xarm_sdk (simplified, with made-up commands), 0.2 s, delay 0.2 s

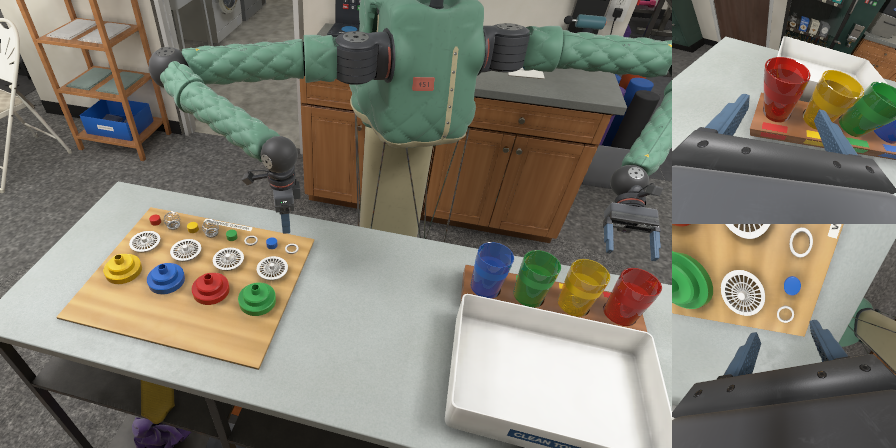R 476 -511 128, 0 0 -100, -100 1 0, 69. L 766 317 154, 85 -39 -34, -42 -91 0, 92. Base. Camera 1441 -554 987, -73 14 -67, 18 98 1
right.set_servo_cartesian([475.6, -511.2, 128.4, -179.9, 0.1, -90.7])
right.set_gripper_position(537)
left.set_servo_cartesian([765.7, 316.9, 153.6, -179.7, -70.1, -25.1])
left.set_gripper_position(711)
base.move(0.0, 0.0, 0.0)

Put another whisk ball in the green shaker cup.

right.set_servo_cartesian([430.8, -603.0, 115.7, -179.9, -0.1, -90.8])
left.set_servo_cartesian([765.7, 316.8, 153.4, -180.0, -70.1, -24.8])
base.move(0.0, 0.1, 0.0)
